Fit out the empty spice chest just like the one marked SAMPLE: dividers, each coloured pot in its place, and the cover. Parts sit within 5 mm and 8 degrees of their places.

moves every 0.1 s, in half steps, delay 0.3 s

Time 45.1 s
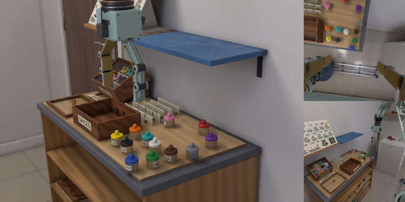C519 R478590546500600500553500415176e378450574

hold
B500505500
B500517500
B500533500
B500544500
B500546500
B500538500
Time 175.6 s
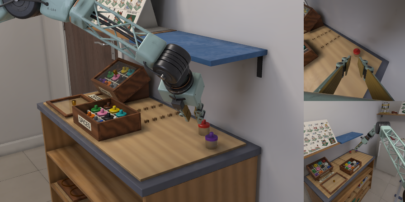C519 R536631599524572564591506459032e410523578

R518512495
hold
hold
hold
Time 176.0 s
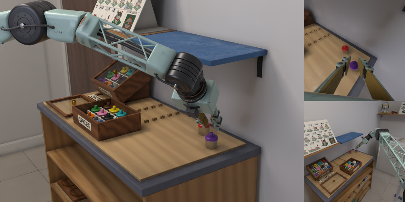C519 R548635592531571564589502455032e413541573

hold
hold
hold
hold
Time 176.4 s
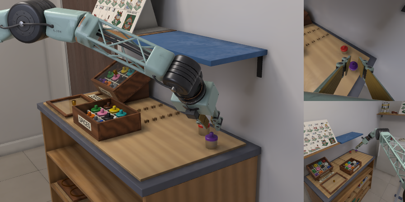C519 R548635592533570564589500454032e413540573

R500502502
hold
hold
hold
R500514500
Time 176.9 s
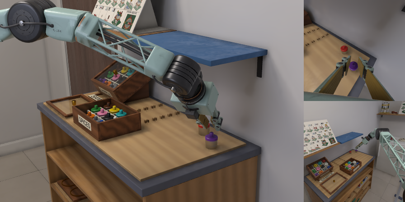C519 R548635593533570564589500454032e413540573

R500528500
R500530500
R500518500500500498468
hold
R500504500500500500500
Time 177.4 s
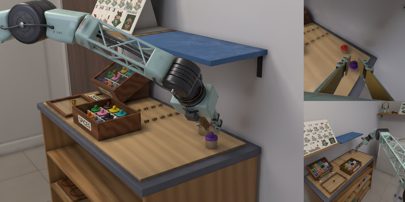C519 R548639593533570564589500454032e414542573

hold
hold
hold
R500496500
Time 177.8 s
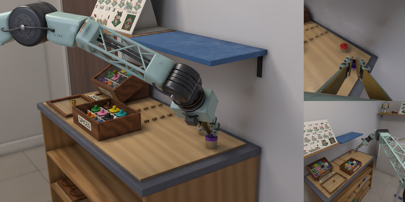C519 R548640593533569564589500454013e414543573

R500482500
R494466502500498500500
R467460518502490502500
R436462537502480502500
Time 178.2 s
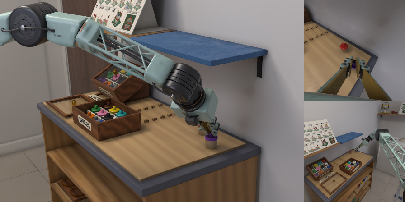C519 R548639593533569564589500454012e414542573

R409466551504474502500
R393464557504468504500
R389466560504464506500
R389470562504462508500
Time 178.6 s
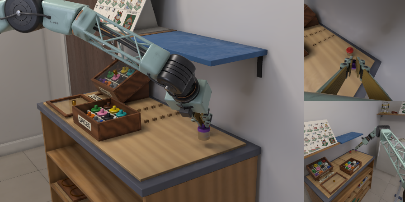C519 R539633598529568567592499461012e412532574

R389472562504464508500
R389472562502464506500
R387474562502466504500
R387478562502466504500
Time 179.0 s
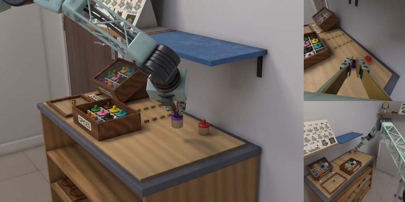C519 R517626610514567573598501481012e407514578

R387482562502466504500
R389484562500468504500
R387486564500468504500
R387488564500468502500
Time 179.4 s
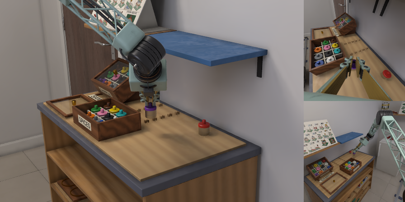C519 R493621623498566575600501502012e402499584

R387492564498468502500
R387494564498468502500
R389498564496470502500
R389500564498470502500
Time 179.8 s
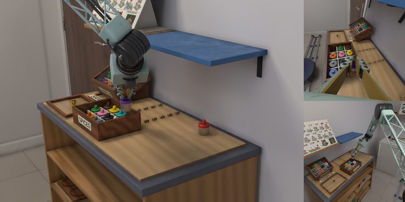C519 R470618636484566573598500521012e397486592

R387502564496470502500
R391504561496470500500
R407506553496474502500
R430508541498480502500
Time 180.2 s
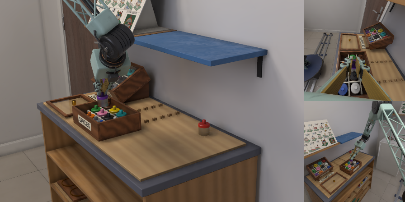C519 R447618649472568568592499539012e391475602

R463512522
R486512507
hold
hold
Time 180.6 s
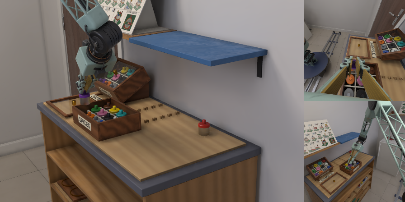C519 R429620660462570561585500553012e387468613

hold
R500524500
R502550500
R502572500
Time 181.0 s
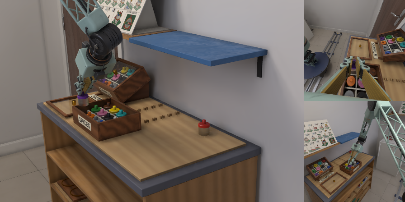C519 R429621660461569561584500554012e388470613

R500572498
R498558498
R500538500498500498510
R500516500498500498508
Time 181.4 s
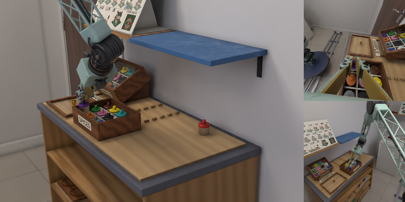C519 R429633660461568561584500554012e395479613

R500506500
hold
hold
hold
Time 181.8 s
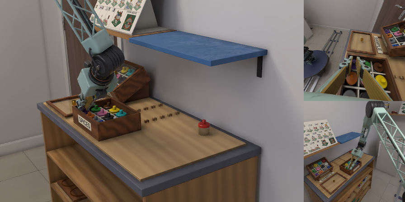C519 R429638659461569561584500554020e397482613

hold
hold
R500476500
R506454498500502500500
R535454490498512500500
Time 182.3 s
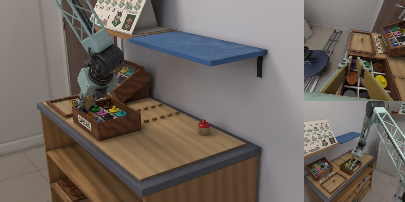C519 R429638659461569561584500554020e397481613

R571474480500522500500
R600490469502532500500
R614492462504538500511
R620496460504540500500
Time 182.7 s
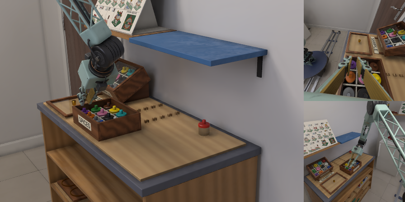C519 R433631658465570562587500549021e394477612

R622500460504542498500
R620502460506542496500
R620504458506544496500
R622504458504544496500
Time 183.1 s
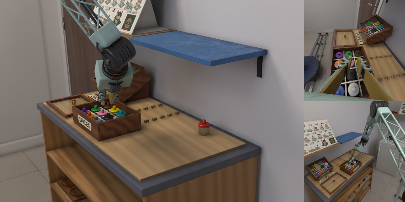C519 R457629651480568570596502526028e396482604

R622504458504544494500
R622506458504544494500
R620510458502544496500
R620510460500544496500
